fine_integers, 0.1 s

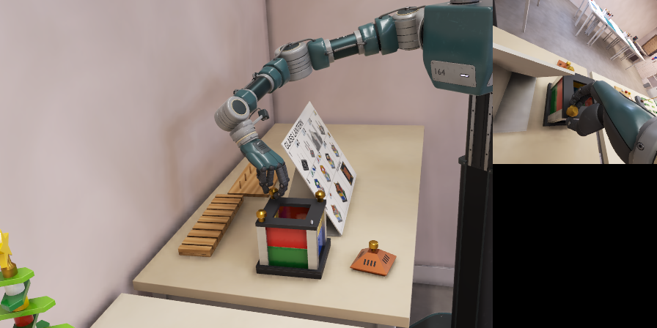R 580 -143 162, 0 0 -100, -29 96 0, 26, tips 15 28 124, 24 69 126, 6 68 125, -10 41 56, -22 41 51. Base. Camera 1222 892 714, -45 -81 -36, -85 51 -9
57957,-14277,16169,-4556,31034,63,2561,1469,2765,12423,2442,6873,12572,592,6780,12531,-973,4143,5634,-2167,4124,5092,0,0,0

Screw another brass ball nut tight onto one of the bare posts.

57899,-14126,16174,-11684,29148,33,2543,1469,2876,12423,2392,6665,12573,591,6587,12529,-973,4093,6184,-2117,4024,5592,-4,0,-3
